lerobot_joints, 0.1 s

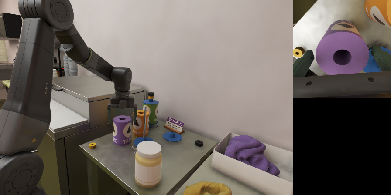R joints -6 29 87 0 64 -34, 529 -17 115, 0 0 -100, 64 -77 0, 110. Torso joints 279. Base. Camera -89 -456 438, 86 43 -26, 46 -89 4
{"j1.pos": -6.0, "j2.pos": 28.6, "j3.pos": 87.5, "j4.pos": -0.1, "j5.pos": 63.9, "j6.pos": -33.7, "grip.pos": 100, "t1.pos": 279.3, "forward.pos": 0.0, "left.pos": 0.0, "turn_left.pos": 0.0}

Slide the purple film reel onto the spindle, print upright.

{"j1.pos": -5.9, "j2.pos": 28.6, "j3.pos": 87.5, "j4.pos": -0.1, "j5.pos": 63.9, "j6.pos": -33.7, "grip.pos": 72, "t1.pos": 279.3, "forward.pos": -0.1, "left.pos": 0.0, "turn_left.pos": 0.0}
